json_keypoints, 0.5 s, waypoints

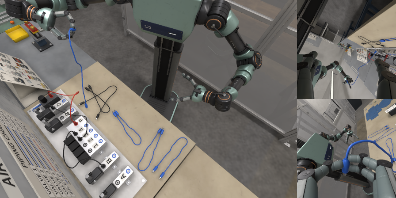R 386 -317 1318, -19 93 -32, 73 -9 -68, 6, tips 0 -14 128, 12 11 131, -12 9 132. L 302 187 1062, -23 -91 -35, 93 -10 -36, 126, tips 0 75 145, 12 -74 147, -12 -74 147. Base. Camera 833 212 1780, -48 -18 -86, -39 92 2
{"right": {"points": [408.3, -428.4, 1357.1, 376.5, -315.8, 1327.5, 395.7, -318.2, 1309.4], "thumb": [0.0, -13.6, 128.2], "index": [11.5, 10.5, 130.7], "middle": [-11.5, 9.5, 131.7]}, "left": {"points": [329.7, 296.2, 1103.7, 369.6, 179.9, 1035.7, 234.2, 194.2, 1088.7], "thumb": [0.0, 75.1, 145.5], "index": [11.5, -74.1, 146.5], "middle": [-11.5, -74.1, 146.5]}, "base": [0.0, 0.0, 0.000]}

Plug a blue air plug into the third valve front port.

{"right": {"points": [407.7, -427.8, 1356.8, 378.2, -315.5, 1325.0, 392.7, -317.3, 1311.4], "thumb": [0.0, -1.3, 121.1], "index": [11.5, -0.6, 124.4], "middle": [-11.5, -4.6, 123.5]}, "left": {"points": [329.3, 296.8, 1104.3, 369.2, 180.5, 1036.3, 233.8, 194.8, 1089.4]}, "base": [0.2, 0.3, 0.000]}
